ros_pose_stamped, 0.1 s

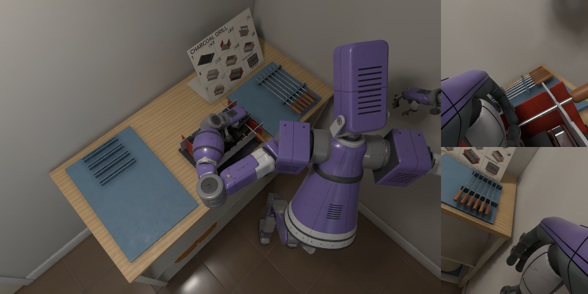R 321 -287 252, 0 0 -100, 82 57 0, 28, tips 15 25 124, 23 69 125, 6 68 125, -10 40 66. L 270 343 119, 24 -32 -92, -72 57 -39, 0, tips 18 -37 106, 20 -53 108, 7 -45 63, -10 -42 56. Base. Camera -434 389 1222, 46 4 -89, 11 -99 1
right_pose: {position: {x: 0.3206, y: -0.2869, z: 0.2523}, orientation: {x: -0.461, y: -0.887, z: 0.001, w: 0.002}}
right_gripper: {position: 0.0279}
right_thumb: {thumb_x: 0.0147, thumb_y: 0.0254, thumb_z: 0.1243}
right_index: {index_x: 0.0235, index_y: 0.0686, index_z: 0.1250}
right_middle: {middle_x: 0.0062, middle_y: 0.0681, middle_z: 0.1250}
right_ring: {ring_x: -0.0099, ring_y: 0.0401, ring_z: 0.0656}
left_pose: {position: {x: 0.2701, y: 0.3430, z: 0.1190}, orientation: {x: -0.417, y: 0.886, z: -0.201, w: 0.041}}
left_gripper: {position: 0.0000}
left_thumb: {thumb_x: 0.0177, thumb_y: -0.0366, thumb_z: 0.1057}
left_index: {index_x: 0.0199, index_y: -0.0528, index_z: 0.1077}
left_middle: {middle_x: 0.0066, middle_y: -0.0449, middle_z: 0.0627}
left_ring: {ring_x: -0.0098, ring_y: -0.0425, ring_z: 0.0563}
base: {forward: 0.0000, left: 0.0000, turn_left: 0.000}

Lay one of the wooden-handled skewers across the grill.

right_pose: {position: {x: 0.3207, y: -0.2870, z: 0.2523}, orientation: {x: -0.461, y: -0.887, z: 0.001, w: 0.002}}
right_gripper: {position: 0.0280}
right_thumb: {thumb_x: 0.0148, thumb_y: 0.0252, thumb_z: 0.1244}
right_middle: {middle_x: 0.0062, middle_y: 0.0685, middle_z: 0.1251}
right_ring: {ring_x: -0.0098, ring_y: 0.0401, ring_z: 0.0657}
left_pose: {position: {x: 0.2711, y: 0.3420, z: 0.1300}, orientation: {x: -0.416, y: 0.886, z: -0.200, w: 0.041}}
left_gripper: {position: 0.0049}
left_thumb: {thumb_x: 0.0177, thumb_y: -0.0306, thumb_z: 0.1067}
left_index: {index_x: 0.0189, index_y: -0.0618, index_z: 0.1077}
left_middle: {middle_x: 0.0066, middle_y: -0.0439, middle_z: 0.0657}
left_ring: {ring_x: -0.0099, ring_y: -0.0415, ring_z: 0.0593}
base: {forward: 0.0000, left: 0.0001, turn_left: 0.000}
